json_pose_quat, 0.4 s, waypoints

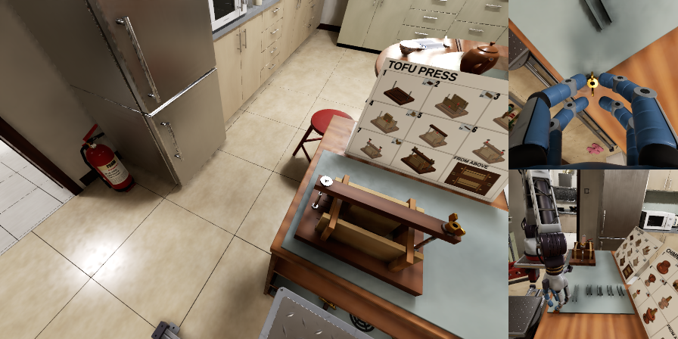R 533 -445 60, 0 0 -100, 84 -54 0, 15, tips 18 -16 146, 18 15 147, -18 15 146, -18 -15 147. Base. Camera 294 226 534, 55 29 -78, 47 -88 0
{"arm": {"position": [0.533, -0.445, 0.060], "rotation": [0.001, -0.878, -0.479, -0.002], "gripper": 0.015, "thumb": [0.018, -0.016, 0.146], "index": [0.018, 0.015, 0.147], "middle": [-0.018, 0.015, 0.146], "ring": [-0.018, -0.015, 0.147]}, "base": [0.000, 0.000, 0.000]}

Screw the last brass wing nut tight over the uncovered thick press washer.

{"arm": {"position": [0.531, -0.447, 0.034], "gripper": 0.013, "thumb": [0.018, -0.015, 0.146], "index": [0.018, 0.013, 0.147], "middle": [-0.018, 0.014, 0.146], "ring": [-0.018, -0.013, 0.147]}}
